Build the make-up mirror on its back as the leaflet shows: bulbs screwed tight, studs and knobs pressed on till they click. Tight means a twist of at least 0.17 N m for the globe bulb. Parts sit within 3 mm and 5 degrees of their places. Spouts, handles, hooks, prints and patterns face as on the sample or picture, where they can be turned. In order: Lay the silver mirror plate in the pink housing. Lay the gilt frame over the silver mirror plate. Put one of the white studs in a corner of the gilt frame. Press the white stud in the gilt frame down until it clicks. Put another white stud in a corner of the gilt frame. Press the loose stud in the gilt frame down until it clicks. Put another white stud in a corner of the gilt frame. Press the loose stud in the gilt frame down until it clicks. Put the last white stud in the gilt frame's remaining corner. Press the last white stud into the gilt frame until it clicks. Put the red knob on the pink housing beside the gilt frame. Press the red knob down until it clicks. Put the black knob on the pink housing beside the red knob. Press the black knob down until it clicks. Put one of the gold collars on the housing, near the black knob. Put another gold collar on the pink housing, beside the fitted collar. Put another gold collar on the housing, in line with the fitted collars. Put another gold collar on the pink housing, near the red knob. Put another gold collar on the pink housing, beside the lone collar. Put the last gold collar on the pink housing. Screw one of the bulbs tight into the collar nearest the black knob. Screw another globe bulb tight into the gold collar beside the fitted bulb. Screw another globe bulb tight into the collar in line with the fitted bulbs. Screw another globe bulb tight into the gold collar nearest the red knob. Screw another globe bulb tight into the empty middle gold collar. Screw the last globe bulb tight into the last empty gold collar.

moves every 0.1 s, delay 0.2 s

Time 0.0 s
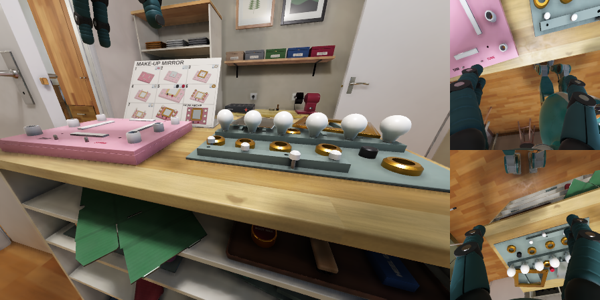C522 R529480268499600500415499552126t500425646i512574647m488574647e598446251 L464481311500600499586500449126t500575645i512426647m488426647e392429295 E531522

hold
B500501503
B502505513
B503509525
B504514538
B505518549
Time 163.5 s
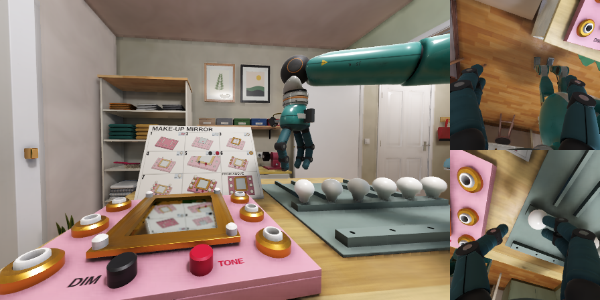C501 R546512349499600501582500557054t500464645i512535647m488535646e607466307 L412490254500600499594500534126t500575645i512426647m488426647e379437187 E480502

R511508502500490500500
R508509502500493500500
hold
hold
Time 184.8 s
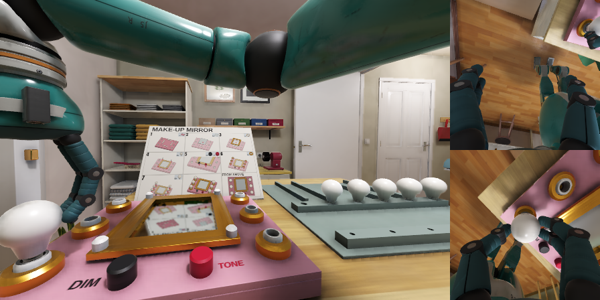C501 R445517293499600500557501582040t500471645i512528647m488528646e516466314 L410488254500600499594500535126t500575645i512426647m488426647e377434188 E480502

R500500502500555500500
R500500502500555500500
R500500502500555500500
R501500502500555500500
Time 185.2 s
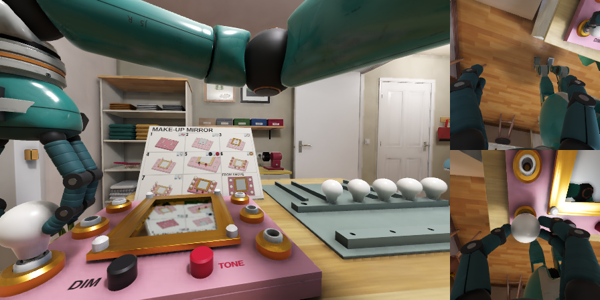C501 R444517293499600500599501514040t500471645i512528647m488528646e516465314 L410488254500600499594500535126t500575645i512426647m488426647e377434188 E480502

R501500502500555500500
R501501501500555500500
R501501501500555500500
R501500501499555500500
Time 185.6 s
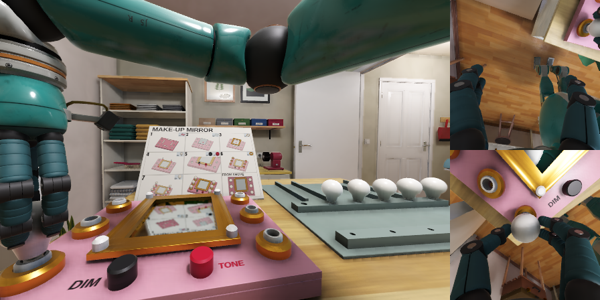C501 R444517294499600500577501436040t500471645i512528647m488528646e517464314 L410488254500600499594500535126t500575645i512426647m488426647e377434188 E480502

R501500501499555500500
R502501501500555500500
R502501500500554500500
R501500500500554500500
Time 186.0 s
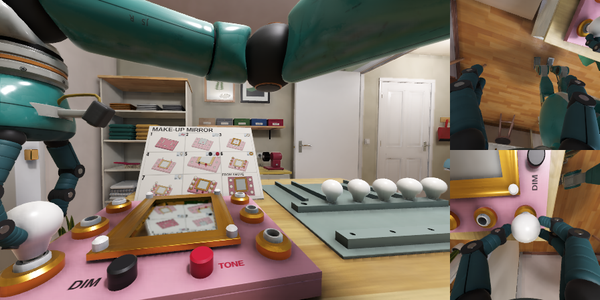C501 R444518294499600500505500400040t500471645i512528647m488528646e517463314 L410488254500600499594500535126t500575645i512426647m488426647e377434188 E480502

R501500500499553500500t500512497i500491498m500491498
R501500500499540500500t500505499i500496499m500497499
R501500500500522500500t500499500i500501500m500501500
R501500500500502500500t500498500i500502500m500502500
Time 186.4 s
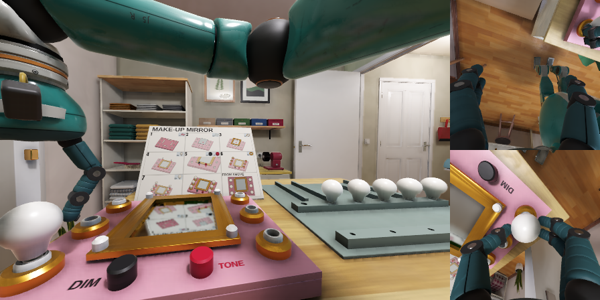C501 R445518294499600500432499427040t500471645i512529647m488528646e517462314 L410488254500600499594500535126t500575645i512426647m488426647e377434188 E480502

R500500500500486500500t500497500i500503500m500503500
R500501500500468500500t500496500i500503500m500504500
R500501500500453500500t500495500i500503500m500504500
R500500500500446500500m500502500
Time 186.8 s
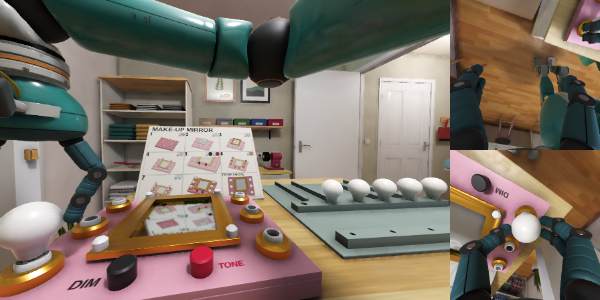C501 R445518294499600500425499434045t500469645i512531647m488531646e517462314 L410488254500600499594500535126t500575645i512426647m488426647e377434188 E480502

R499499500501445500500
R499500500501445500500
R499500500500445500500
R500500500500445500500
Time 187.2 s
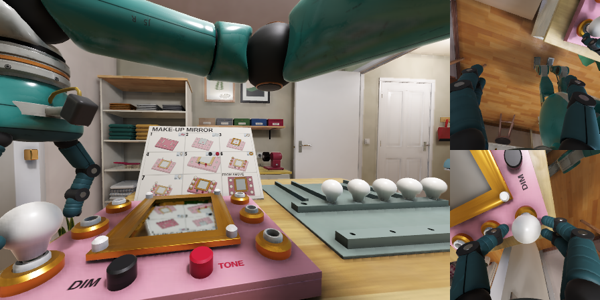C501 R445518294499600500491500400052t500465645i512534647m488534646e517463314 L410488254500600499594500535126t500575645i512426647m488426647e377434188 E480502

R500500499500445500500
R499500499501445500500
R499500500501445500500
R500500499500445500500
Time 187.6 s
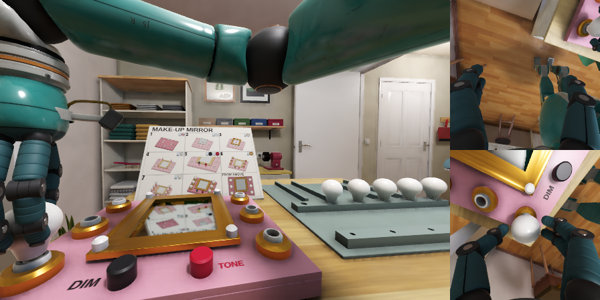C501 R445518294499600500567500426053t500464645i512534647m488534646e517464314 L410488254500600499594500535126t500575645i512426647m488426647e377434188 E480502

R500500499500445500500
R500500500500445500500
R500500500500445500500
R500500500500445500500
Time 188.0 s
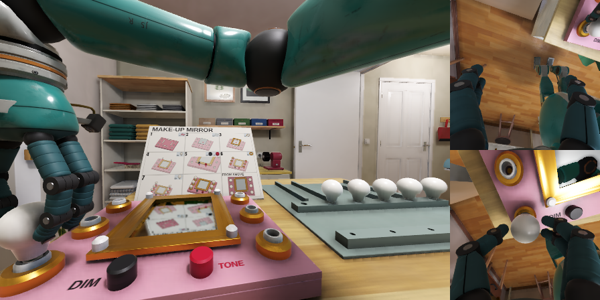C501 R444518293499600500600501500053t500464645i512534647m488534646e517465314 L410488254500600499594500535126t500575645i512426647m488426647e377434188 E480502

R501500499501445500500
R501500499501445500500
R500500500500444500500
R500500500500445500500
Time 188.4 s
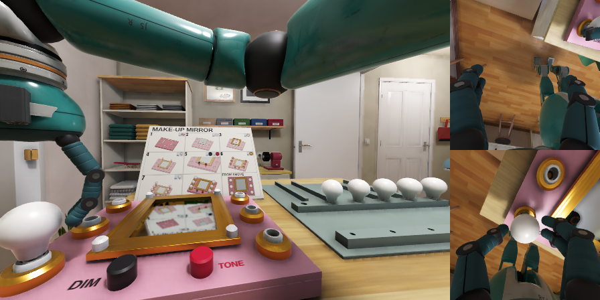C501 R445518293499600500568500573053t500464645i512534647m488534646e516466314 L410488254500600499594500535126t500575645i512426647m488426647e377434188 E480502

R501500500500445500500
R501500501500445500500
R500500501500445500500
R500500500500445500500
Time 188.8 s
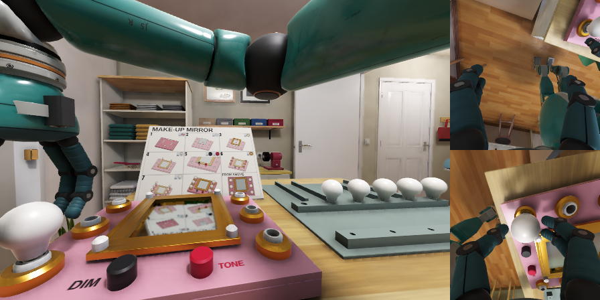C501 R445518293499600500491500600053t500464645i512534647m488534646e517467314 L410488254500600499594500535126t500575645i512426647m488426647e377434188 E480502

R500500500500445500500
R500500500501445500500
R500500501501445500500
R500500500500450500500
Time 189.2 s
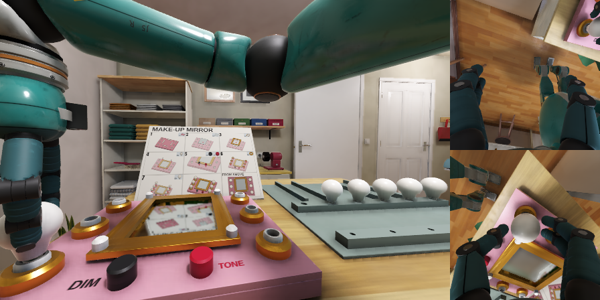C501 R445518293499600500421499561053t500464645i512534647m488534646e517468315 L410488254500600499594500535126t500575645i512426647m488426647e377434188 E480502

R500500500500459500500t500503500i500497500m500497500
R500500500500477500500t500511500i500489500m500489500
R500500500500494500500t500503500i500497500m500498500
R500500500500501500500t500502500i500498500m500499500
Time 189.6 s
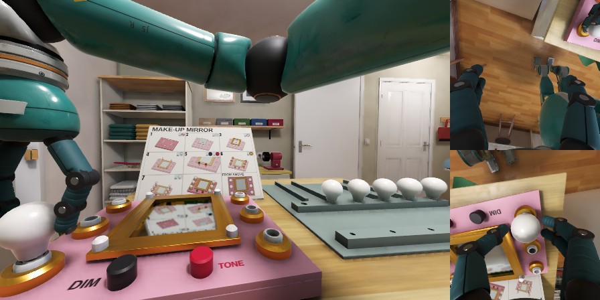C501 R445518293499600500400499492052t500465645i512534647m488534646e517468315 L410488254500600499594500535126t500575645i512426647m488426647e377434188 E480502

Rt500504499i500496499m500497499
R501500500500501500500t500511497i500491498m500492498
Rt500516496i500488497m500488498
R500500500500502500500t500514496i500488497
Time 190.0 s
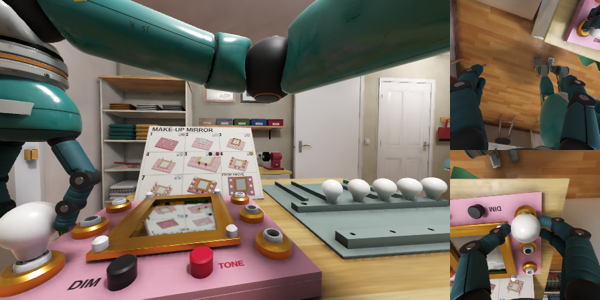C501 R445518293499600500401499487044t500469646i512530647m488530646e517468315 L410488254500600499594500535126t500575645i512426647m488426647e377434188 E480502

R500500500500515500500t500514496i500487497m500488498
R500500500500531500500
R500500500500544500500
R500500500499551500500
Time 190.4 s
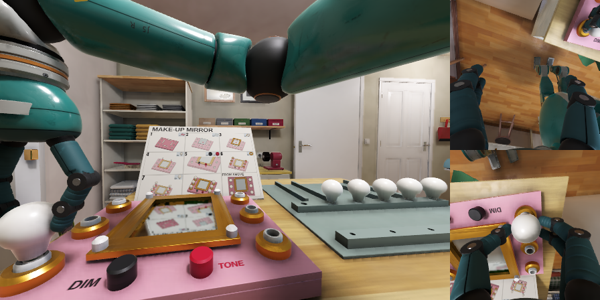C501 R445518293499600500400499497040t500471645i512529646m488528646e517468315 L410488254500600499594500535126t500575645i512426647m488426647e377434188 E480502

R500500500499554500500
R500500500500555500500
R500500500500555500500
R500500501500555500500
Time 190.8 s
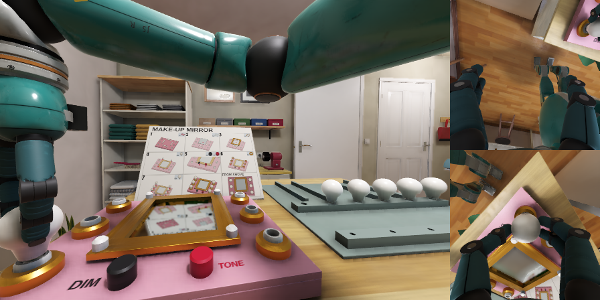C501 R445518293499600500423499564040t500471645i512528646m488528646e517468315 L410488254500600499594500535126t500575645i512426647m488426647e377434188 E480502

R500500501499555500500
R500500501500555500500
R500500501500555500500
R500500501500554500500
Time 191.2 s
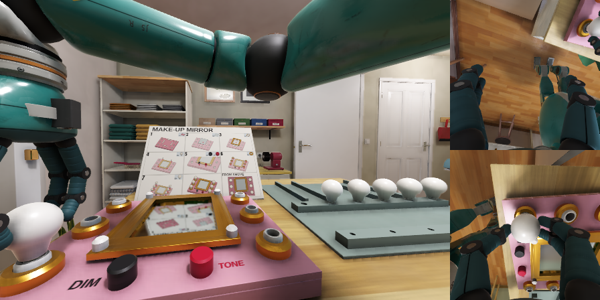C501 R445518293499600500495500600040t500471645i512528646m488528646e517467315 L410488254500600499594500535126t500575645i512426647m488426647e377434188 E480502

R500500501499554500500
R500500501500555500500
R500500501500555500500
R500500501500555500500
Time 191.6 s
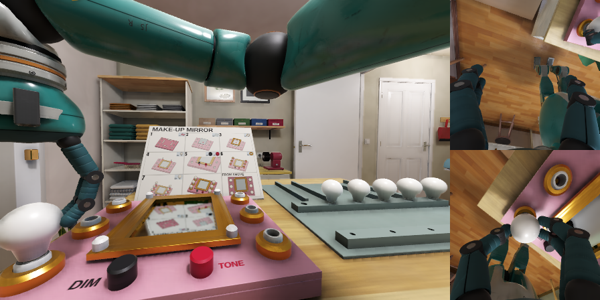C501 R445518293499600500569501572040t500470645i512528646m488527646e517467314 L410488254500600499594500535126t500575645i512426647m488426647e377434188 E480502

R500500501500555500500
R500500501500555500500
R500500501500555500500
R501500501500555500500
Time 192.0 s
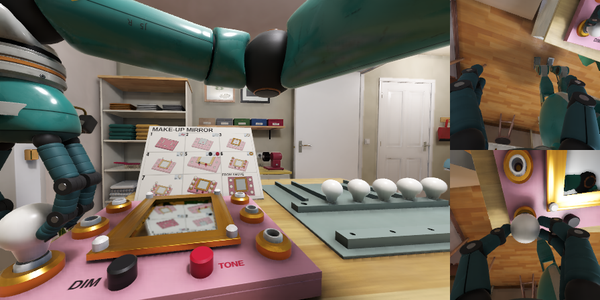C501 R445518293499600500600501498040t500470645i512528646m488527646e516466314 L410488254500600499594500535126t500575645i512426647m488426647e377434188 E480502

R501500501500555500500
R501500501500555500500
R501500501500554500500
R501500501500554500500
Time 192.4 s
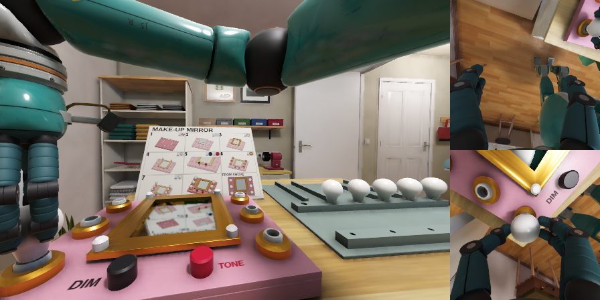C501 R445518293499600500566500425040t500471645i512528646m488527646e517465314 L410488254500600499594500535126t500575645i512426647m488426647e377434188 E480502

R501500501500555500500
R501500501500555500500
R501500501500555500500
R500500500500500500500i500490497m500487496
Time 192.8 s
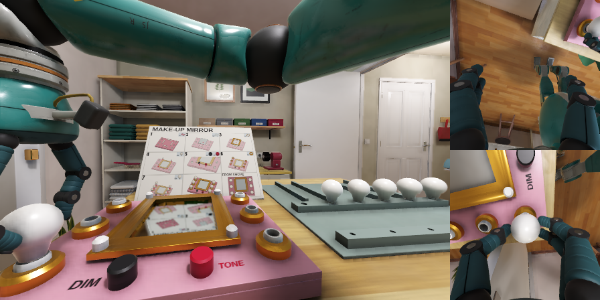C501 R445518294499600500491500400040t500471645i512528646m488528647e517464314 L410488254500600499594500535126t500575645i512426647m488426647e377434188 E480502

hold
hold
hold
hold
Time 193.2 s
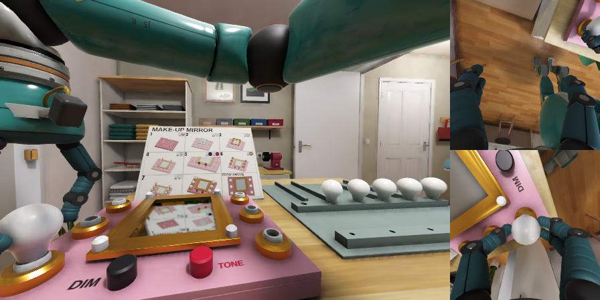C501 R445518294499600500470500404040t500472645i512527646m488529647e517464315 L410488255500600499594500535126t500575645i512426647m488426647e377434188 E480502

R499500500500500500500
R499500500500506500500
R499500500500512500500
R499500501500516500500
R499500501500516500500
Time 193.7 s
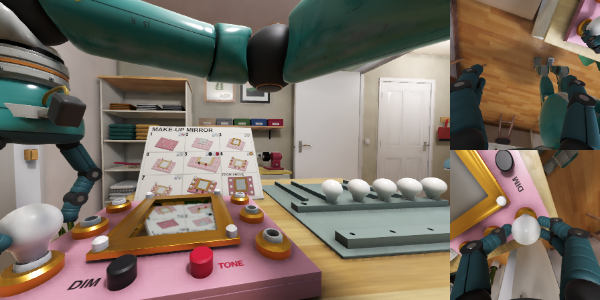C501 R445518294500600500466500406040t500472645i512527646m488529646e517464315 L410488254500600499594500535126t500575645i512426647m488426647e377434188 E480502

R499500501500510501500
hold
hold
Rt500510498i500493499m500489498
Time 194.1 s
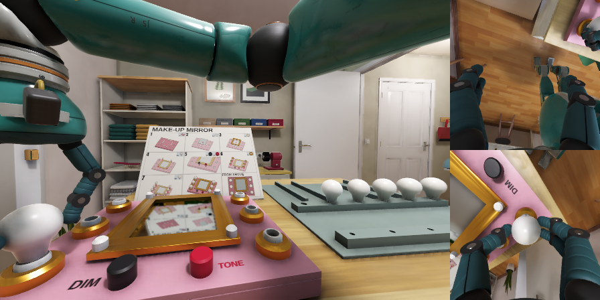C501 R445518293499600500449500414040t500472645i512527646m488530646e517463315 L410488254500600499594500535126t500575645i512426647m488426647e377434188 E480502

R499499501500500500500t500503499i500498499m500496499
R499498501500493500500t500499500i500501500m500501500
R498497501500483500500t500498500i500502500m500502500
R499497501500472500500t500497500i500503500m500503500
R500497500500463500500t500496500i500503500m500504500
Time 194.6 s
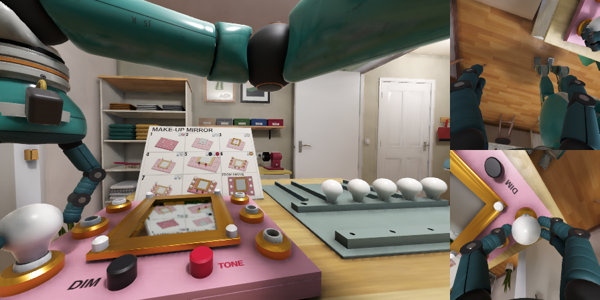C501 R445518293499600500453500412042t500471645i512528646m488531647e517463315 L410488254500600499594500535126t500575645i512426647m488426647e377434188 E480502

R500498500500458500500m500503500
R500498499500457500500t500497500i500503500m500501500
R500499499500458500500
R500499500500459500500
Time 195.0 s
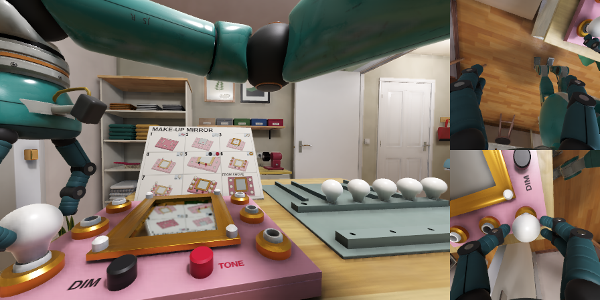C501 R445517294499600500502500400049t500467645i512532646m488534647e517463314 L410488254500600499594500535126t500575645i512426647m488426647e377434188 E480502

R500498500500464500500
R500497500500472500500
R503492501500483500500
R508487504500492500500t500498500i500502500m500501500
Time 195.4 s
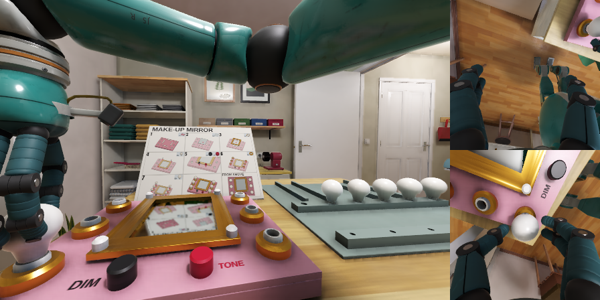C501 R445516294499600500558500419052t500465645i512534646m488534647e517464314 L410488254500600499594500535126t500575645i512426647m488426647e377434188 E480502

R517485508500492500500
R527486513500489500500
R536489518500486500500
R542491520500483500500
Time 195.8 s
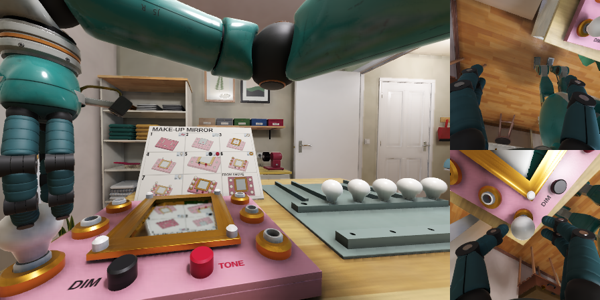C501 R449511295499600500573500432054t500464645i512535646m488535647e521462316 L410488254500600499594500535126t500575645i512426647m488426647e377434188 E480502

R545493521500482499500
R545495521500482499500
R543497521500481500500
R544499521500481499500
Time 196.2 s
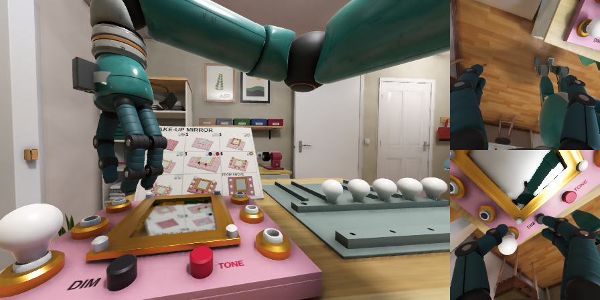C501 R466507304499600500588501452055t500464645i512535646m488535647e538461322 L410488254500600499594500535126t500575645i512426647m488426647e377435188 E480502

R544499520500482499500
R544500520500482500500
R544500521500481500500
R544500521500481499500
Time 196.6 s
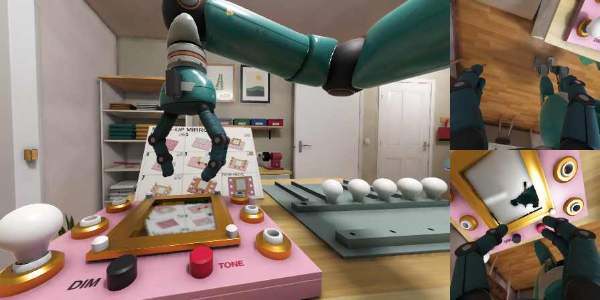C501 R486506313499600500598501478055t500464645i512535646m488535647e559462324 L410488254501600499594500535126t500575645i512426647m488426647e377435188 E480502

R544500521500482499500
R543500521500482499500
R544500521500481499500
R544500520500481500500
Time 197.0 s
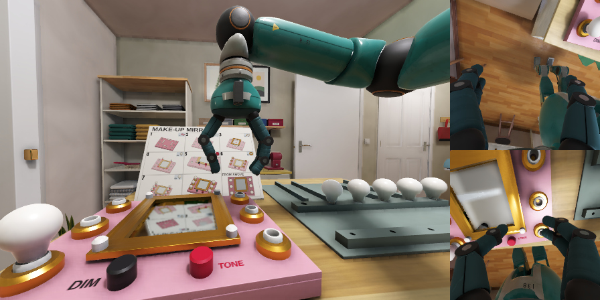C501 R505506322499600501600501506055t500464645i512535646m488535647e579464321 L410488254501600499594500535126t500575645i512426647m488426647e377435188 E480502

R544500520500481500500
R543500521500481500500e532493480
R543500521500481500500
R544501521500482500500
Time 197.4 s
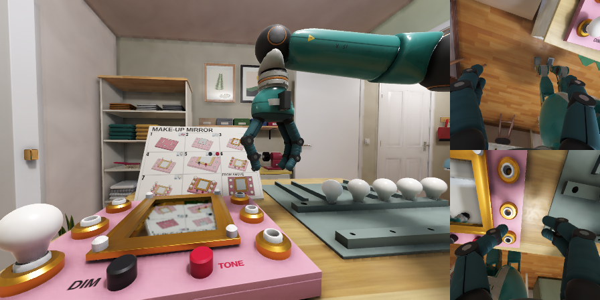C501 R525506331499600500594501533055t500464645i512535646m488535647e596463314 L410488254500600499594500535126t500575645i512426647m488426647e377435188 E480502

R544502521500481499500
R543503521500481499500
R543505521500481500500
R543506521501482500500
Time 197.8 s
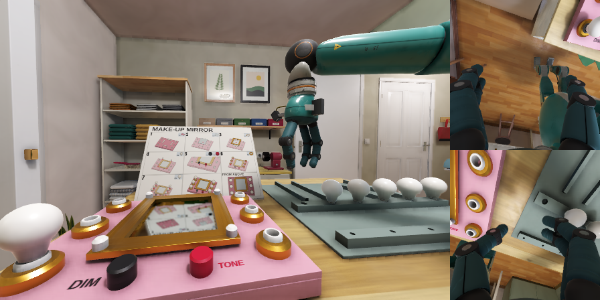C501 R544507341499600500581501558055t500464645i512535646m488535647e609461304 L410488254500600499594500535126t500575645i512426647m488426647e377435188 E480502

R540508519501483500500
R534510516500485500500
R523512511500490500500
R514512507501494499500
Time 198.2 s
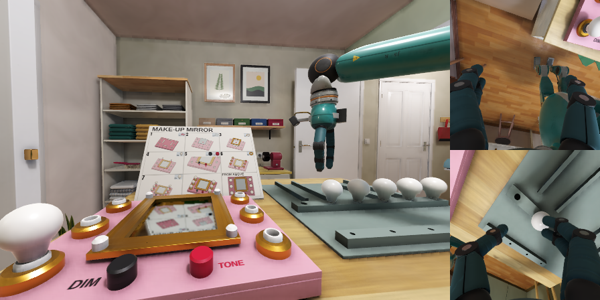C501 R563509350499600501563500578055t500464645i512535646m488535647e616459297 L410488254500600499594500535126t500575645i512426647m488426647e377435188 E480502

R507508503
R502503500500499500500
hold
R499499500
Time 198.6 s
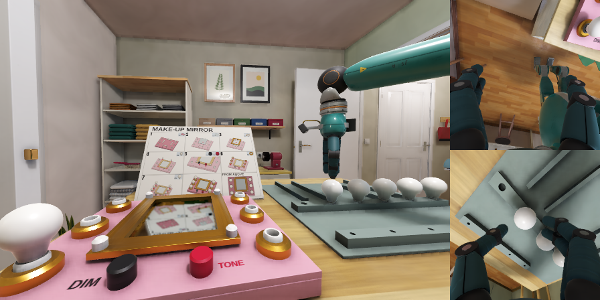C501 R570514353500600501554499584055t500464645i512535646m488535647e618459295 L410488254500600499594500535126t500575645i512426647m488426647e377435188 E480502

R499501500
R499508500
R499515500
R499519500
R500518499
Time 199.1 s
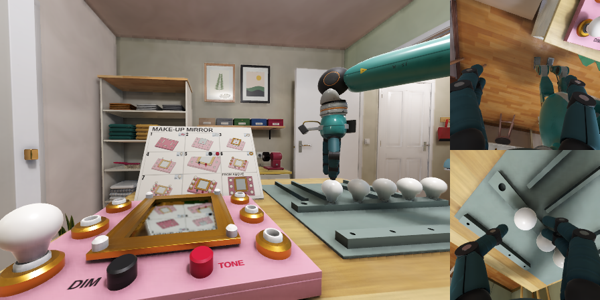C501 R570515353499600501554500584055t500464645i512535646m488535647e618460295 L410488254500600499594500535126t500575645i512426647m488426647e377434188 E480502

R500514500
R500509500t500504500i500496500m500496500
R500505500t500511500i500488500m500488500
Rt500511500
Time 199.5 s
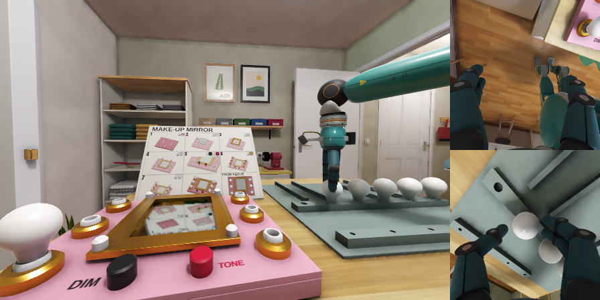C501 R570523353499600501554500584055t500464645i512535646m488535647e618461295 L410488254500600499594500535126t500575645i512426647m488426647e377434188 E480502

R500501500t500502500i500498500m500498500
Rt500505498i500498499m500497498
Rt500510497i500495498m500493497
Rt500511497i500493498m500492498
